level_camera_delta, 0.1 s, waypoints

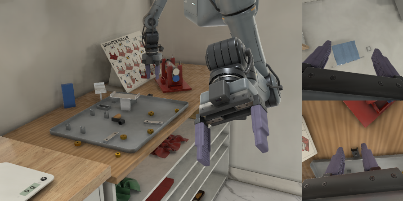R -13 549 1807, 0 100 0, 93 0 -38, 39. L 120 291 524, -11 54 -84, 81 -44 -39, 94. Base. Camera 1499, -1 35 94, 100 4 0

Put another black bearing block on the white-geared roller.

R489528476500489500500 L500501500501501499500 B500500500
